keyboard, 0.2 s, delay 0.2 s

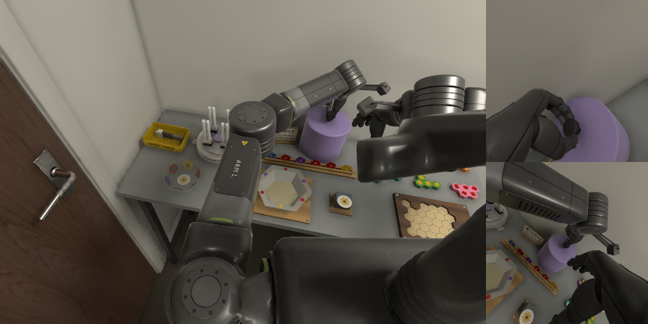R 308 463 454, 0 100 0, 0 0 100, 96, tips 15 -12 123, 21 106 124, 4 106 125, -13 107 122, -28 104 102. L 307 575 681, 0 100 0, -19 0 -98, 22, tips 15 -27 124, 23 -64 125, 6 -63 125, -9 -41 58, -21 -40 53. Base. Camera 741, 2 78 63, 100 -3 0

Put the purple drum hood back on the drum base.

L> a1 r36 x15 thumb 0 2 1 middle 1 -1 0 ring -1 -1 0 little 0 -1 -1
